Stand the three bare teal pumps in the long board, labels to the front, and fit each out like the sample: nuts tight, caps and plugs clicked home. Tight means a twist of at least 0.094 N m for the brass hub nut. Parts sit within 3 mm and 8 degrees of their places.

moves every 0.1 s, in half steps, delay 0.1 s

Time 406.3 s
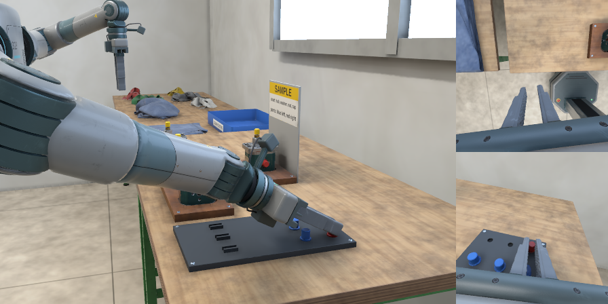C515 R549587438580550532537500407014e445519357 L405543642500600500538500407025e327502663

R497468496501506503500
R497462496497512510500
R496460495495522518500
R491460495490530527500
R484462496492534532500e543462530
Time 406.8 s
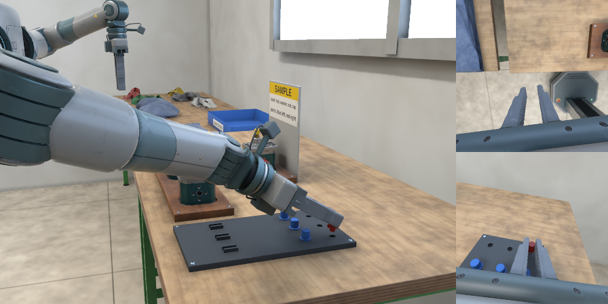C515 R549582438580553527532501405014e445516357 L405543642500600500538500407025e327502663

R476466499492538537500e549460535
R468472501494538537500
R460478504494540537500
R453486507497540537500
R448494513499540536500
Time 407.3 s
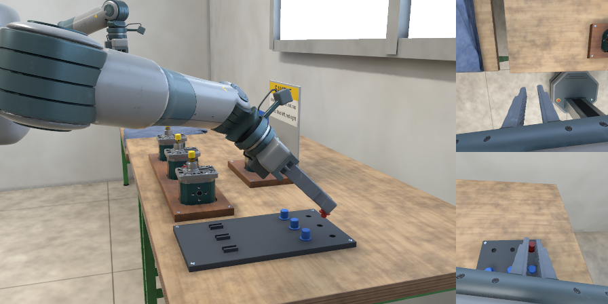C515 R545576438570572506507501400014e454509363 L405543642500600500538500407025e327502663

R442500515501540537500
R439504517504538536500
R435508520505538537500
R432510523508538536500
R433510524510540537500
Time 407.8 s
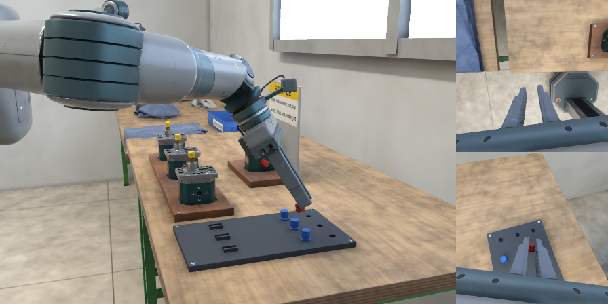C515 R534576441550586491481500402014e463506372 L405543642500600500538500407025e327502663

R432510525511540535500
R431510527514540534500
R430508529515540533500
R431508527516540533500e512500515
R432508530519538533500e510500515
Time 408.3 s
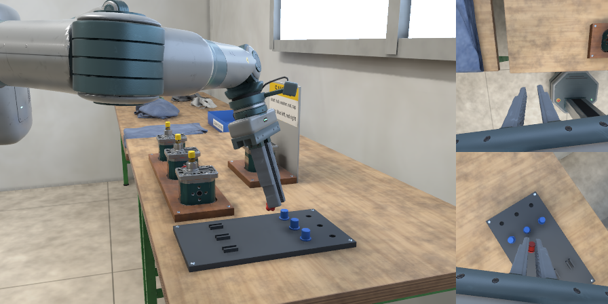C515 R521578446525596488455500411014e468506377 L405543642500600500538500407025e327502663

R432508530520538531500
R433508533523538530500
R433506533524540528500
R435506533526540527500
R437504534527540526500
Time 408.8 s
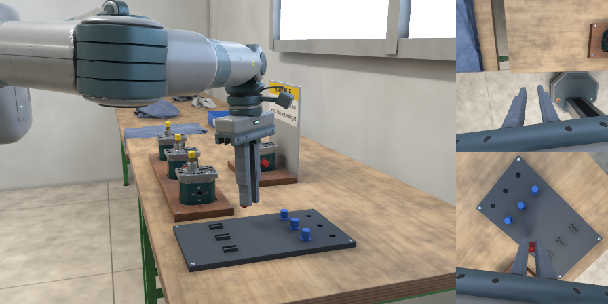C515 R508580452502600498433500426014e468507378 L405543642500600500538500407025e326502663

R437504534528538524500
R437504534529538522500
R438502535530540520500
R440502536533540519500
R442502537534540518500
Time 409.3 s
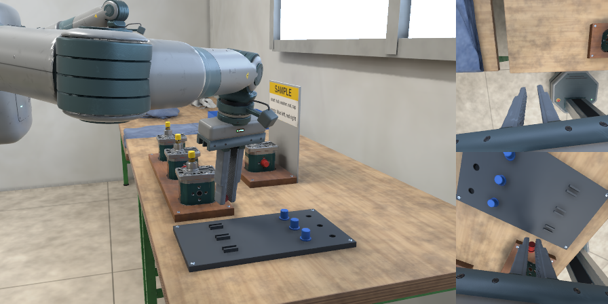C515 R496581459488598518416500446014e463511373 L405543642500600500538500407025e326502663

R446504535533538515500
R454508532532536512500
R465512527528532510500
R478514520523524508500
R489512512515516506500
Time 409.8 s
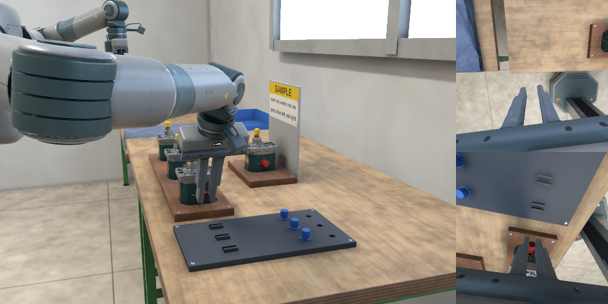C515 R486582466487590541405500470014e455514364 L405543642500600500538500407025e326502663

hold
hold
hold
hold
R496498503503500499500
R495498504
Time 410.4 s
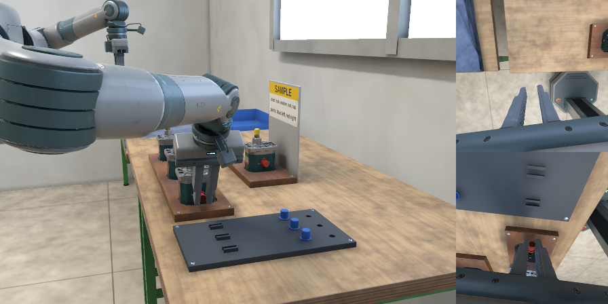C515 R485584468488587548403499477014e452516362 L405543642500600500538500407025e327502663

R495498509
R496498512
R495498513
R494498515
R495498518500498500500
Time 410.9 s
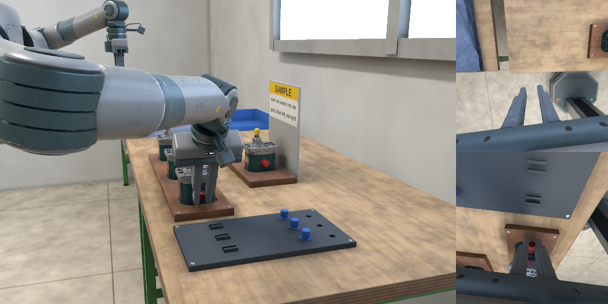C515 R485584470488586549403500477014e453516362 L405543642500600500538500407025e327502663

R494498520502496501500e518498516
R494498524502494501500
R492498528502494501500
R489498530
R489498530
